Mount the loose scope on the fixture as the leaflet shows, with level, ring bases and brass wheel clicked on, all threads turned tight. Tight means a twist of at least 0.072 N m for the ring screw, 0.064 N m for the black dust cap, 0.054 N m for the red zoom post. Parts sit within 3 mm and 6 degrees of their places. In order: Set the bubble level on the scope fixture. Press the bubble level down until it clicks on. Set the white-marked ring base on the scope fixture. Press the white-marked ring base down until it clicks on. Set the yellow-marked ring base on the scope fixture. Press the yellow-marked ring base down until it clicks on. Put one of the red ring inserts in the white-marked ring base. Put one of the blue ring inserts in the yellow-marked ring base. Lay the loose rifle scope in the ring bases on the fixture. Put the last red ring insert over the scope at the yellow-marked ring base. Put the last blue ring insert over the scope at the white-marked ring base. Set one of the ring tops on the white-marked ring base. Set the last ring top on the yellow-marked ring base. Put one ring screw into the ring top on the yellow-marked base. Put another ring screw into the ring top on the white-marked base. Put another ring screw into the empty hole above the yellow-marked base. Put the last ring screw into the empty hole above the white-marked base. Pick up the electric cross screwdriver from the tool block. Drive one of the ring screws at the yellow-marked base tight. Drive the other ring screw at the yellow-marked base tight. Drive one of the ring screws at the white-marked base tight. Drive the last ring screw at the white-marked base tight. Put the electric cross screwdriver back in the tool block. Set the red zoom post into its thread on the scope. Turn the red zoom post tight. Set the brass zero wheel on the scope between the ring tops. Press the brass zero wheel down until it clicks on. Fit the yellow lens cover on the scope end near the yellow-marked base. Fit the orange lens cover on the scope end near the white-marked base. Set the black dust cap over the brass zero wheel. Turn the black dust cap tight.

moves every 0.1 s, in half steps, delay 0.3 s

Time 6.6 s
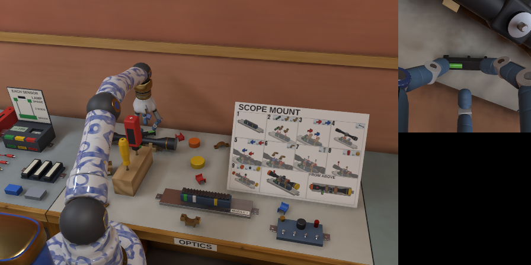C535 R441716573497600510403495524042t500471647i525515647m475515647e426643488

R486536501
R490536501500502500500
R496526502
hold
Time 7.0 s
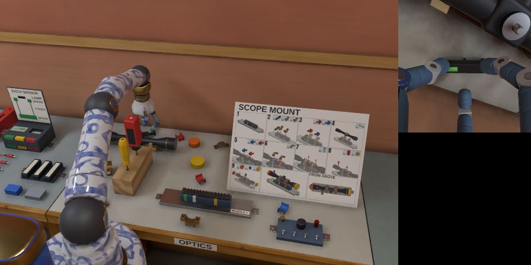C535 R439720572497599510404495527042t500471647i525515647m475515647e424643487

R502504501
hold
hold
Rt500504500i498498500m502499500
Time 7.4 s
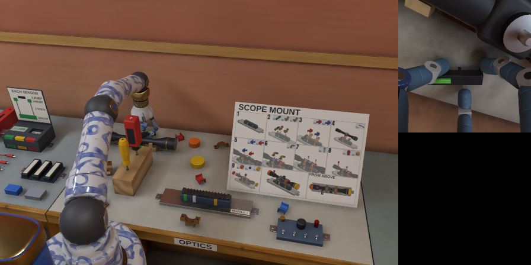C535 R437725573497599510404495527042t500471647i525515647m475515647e424646488

Rt500506500i496497500m504497500
Rt500506500
Rt500506500i495498500m504497500
Rt500506500i495498500m505498500
Rt500506500i495498500m505498500
